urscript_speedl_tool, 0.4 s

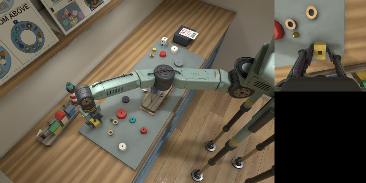R -226 934 463, 0 100 0, -71 0 -71, 47. Base. Camera 977, 0 82 57, 100 1 0

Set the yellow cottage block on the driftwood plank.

speedl(in_tool([0.000, 0.000, 0.000, 0.00, 0.00, 0.00]), a=5)
rq_move(214)
set_base([0.000, 0.000, 0.000])
